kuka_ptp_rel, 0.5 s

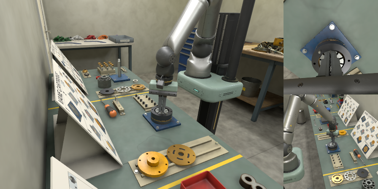R joints -52 34 -27 114 25 37 136, 442 236 74, 0 0 -100, 80 -60 0, 2. Torso joints 516. Base. Camera 816 794 447, -40 -81 -42, -90 44 2

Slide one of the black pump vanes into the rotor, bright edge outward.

PTP_REL {A1 0.44, A2 0.88, A3 0.57, A4 0.09, A5 0.67, A6 -0.92, A7 -0.47}
GRIP(12.7)
